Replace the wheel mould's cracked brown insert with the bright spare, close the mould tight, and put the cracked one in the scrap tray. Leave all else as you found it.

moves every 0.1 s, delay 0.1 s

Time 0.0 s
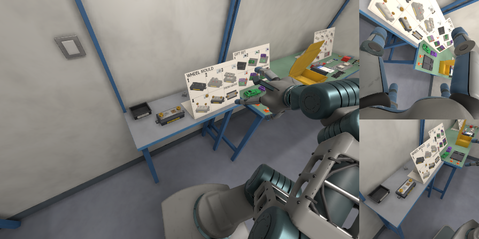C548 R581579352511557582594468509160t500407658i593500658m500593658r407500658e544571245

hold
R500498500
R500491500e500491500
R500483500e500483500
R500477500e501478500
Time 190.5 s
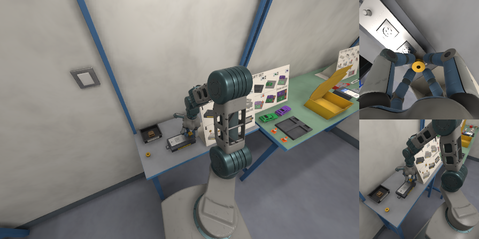C548 R519676378500600501573499568031t500475657i526500657m500525657r475500656e538558333

R500500500500440500500t500499501i501500501
R500500499500440500500
R500500500500440499500
R500500501500440499500
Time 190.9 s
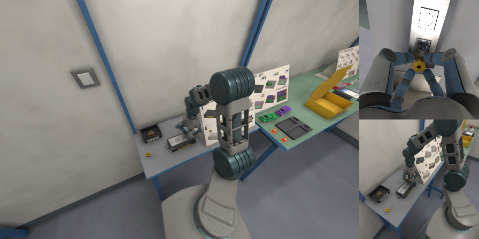C548 R519676378500600500493500600034t500473658i527500658m500526657r474500657e540558333

R500500500499440500500e507504499
R500500499499440500500
R501500500500440500500
R499500500500440500500
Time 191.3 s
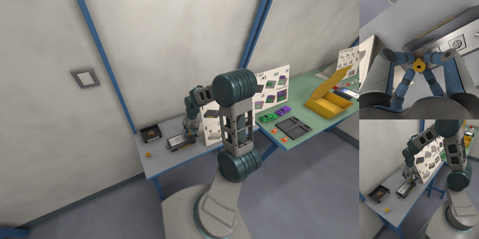C548 R519676378500600500418500558034t500473658i527500658m500526657r474500657e542560333

R500500500500440500500
R500500500500440500500
R500500500500440499500
R500500500500440499500
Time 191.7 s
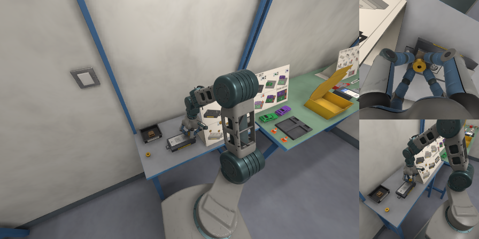C548 R519676378500600500404500473034t500473658i527500658m500526657r474500657e543560332

R500499500500444500500
R500499500500465500500
R500500500500487500500
hold
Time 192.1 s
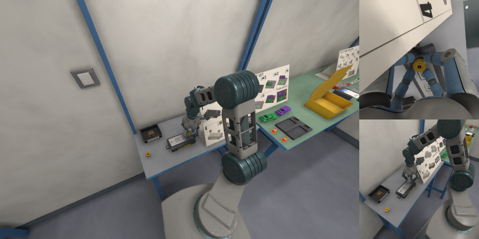C548 R519676378501600500439501421034t500473658i527500658m500526657r474500657e543561332

R500500500500500500500
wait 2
R500500500500501500500t500506500i494500500m500496501r504500501
R500500500500503500500r504500501
R500500500500508500500t500506500i494500500m500496500r505500500
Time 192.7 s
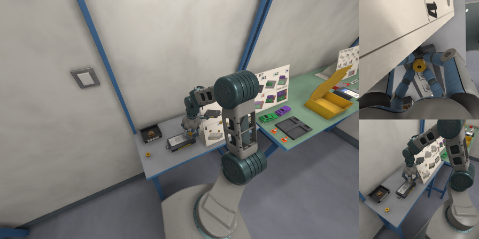C548 R519676378501600500439500421030t500476658i524500658m500525657r475500658e543561332

R500500500500517500500t500502499i498500499m500498499r502500499
R500500500500534500500t500505497i491500496m500492496r508500496
R500500500501551500500t500510495i484500492m500485493r515500493
R499500500501559500500t500515492i477500487m500478488r522500488e499500500
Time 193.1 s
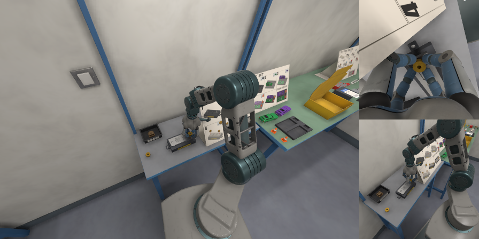C548 R519676378501600500414501449024t500479657i521500658m500522657r478500657e542560332

R499499500500561500500t500514493
R500499500500561501500r520500489
R499499501500560501500
R499499501501560500500
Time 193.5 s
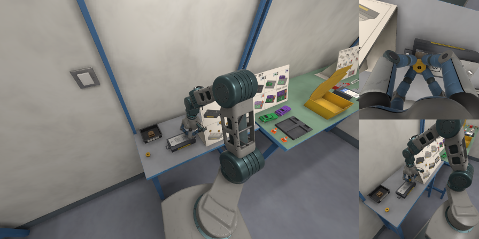C548 R519676378501600500406500535022t500480656i520500657m500521656r480500657e542560333

R500499501501561500500
R500499501500561500500
R500499501500561501500
R500499501501561501500
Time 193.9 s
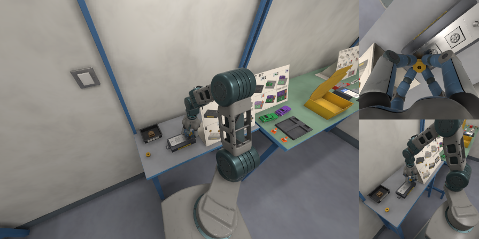C548 R519677378501600500468500595022t500480656i520500657m500521656r480500657e540559333

R500499501501561500500e499499499
R500499501500560500500
R500499501500560500500
R500499501501561500500
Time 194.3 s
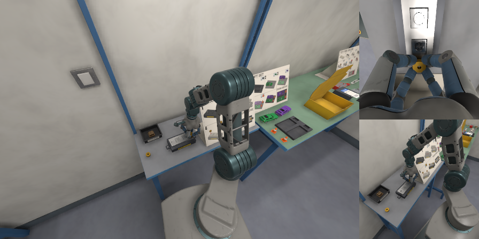C548 R519676378500600500553500585022t500480656i520500657m500521656r480500657e539558333

R500499501501561500500
R500499501501561500500
R500499501501561500500
R500499501501561500500
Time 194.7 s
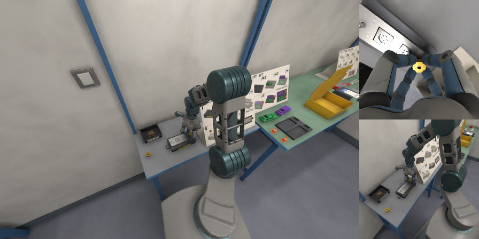C548 R519677378501600500599499511022t500480656i520500657m500521656r479500657e536557333

R500499501500556500500e498498500
R500499500500536500500
hold
hold
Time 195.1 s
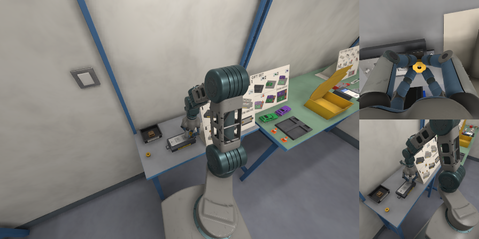C548 R519677378500600500586500449022t500480656i520500657m500521656r480500657e535557334

Rt500509497i485500493m500486494r513500494
hold
Rt500509496
Rt500507496i488500494m500489495r510500495
Rt500502498i496500498m500496498r504500498
R501499500500497500500t500499500i501500500m500501500r499500500
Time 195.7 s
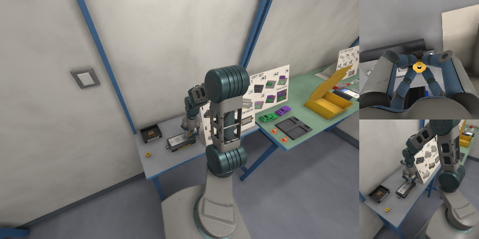C548 R519677378501600500586500449023t500480657i521500657m500522657r479500657e535557334

R500499500500490500500t500497500i503500500m500503500r497500500
R500499500500480500500t500496500i504500500m500504500r496500500
R500500500500463500500
R500500500500448500500t500497500m500501500
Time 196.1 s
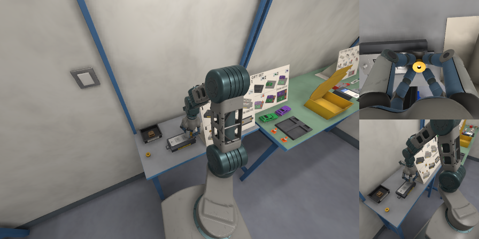C548 R519676378500600500597500478031t500476657i525500657m500525657r475500657e536557333

R500500500500442500500i502500500m500501500
R500500500500440500500t500499501r499500500
R500500500500440499500t500499501
R501500500499440499500
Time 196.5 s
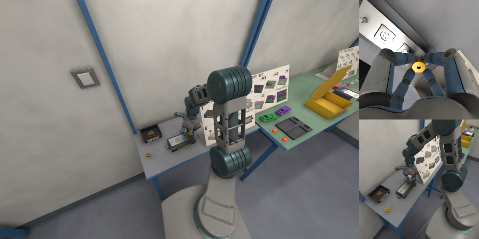C548 R519676378501600501580499560033t500474657i526500657m500526657r474500657e538558333

R500500500499440500500
R500500500499440500500
R500500500500440500500
R500499500500440500500
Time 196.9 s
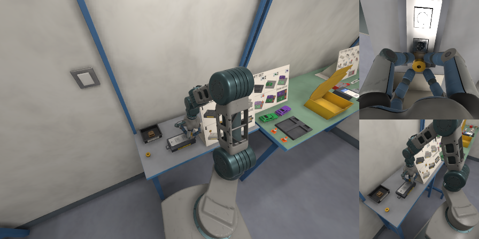C548 R519676378501600500504500600034t500473658i526500657m500526657r474500657e540558333

R500499500500440500500
R500500500500440500500e506504499
R500500500500440499500
R501500500500440499500
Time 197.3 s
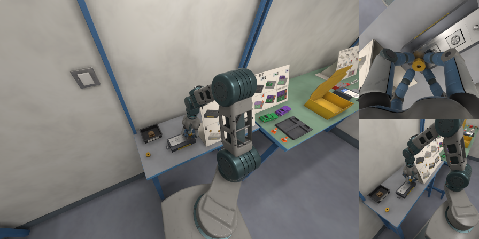C548 R519676378501600501425500566034t500473658i526500657m500526657r474500657e542559333

R499500500499440500500
R499500500499440500500
R500500500500440500500
R500499500500440500500
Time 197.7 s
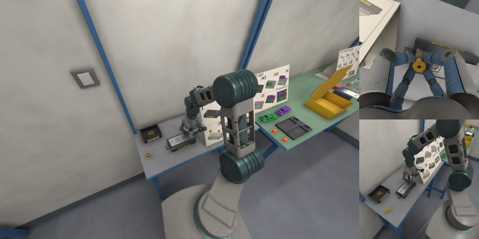C548 R519676378500600500401500484034t500473658i526500657m500526657r474500657e543560332

R501499500500440499500
R500500500500444499500
R500500500500465500500
R500500500500487500500
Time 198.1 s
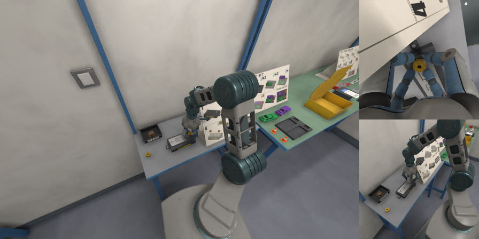C548 R519676378501600500438501422034t500473658i526500657m500526657r474500657e543561332

hold
hold
R499500500500501500500t500505500i495500500m500496500r504500500
R500500500500503500500
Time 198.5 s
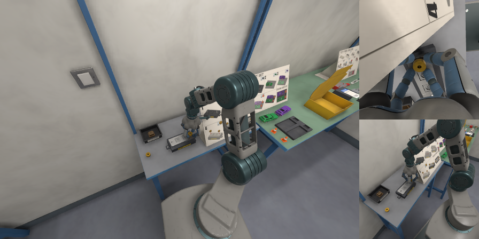C548 R519676378501600500439501421032t500474658i526500657m500526657r474500657e543561332

R500500500500508500500t500506500m500496500r504500500
R500500500500516500500t500504500i495500500m500496500r504500500
R500500500501532501500t500503499i497500499m500497499r502500499
R500500500501546501500t500507496i489500495m500490495r509500496e502500499
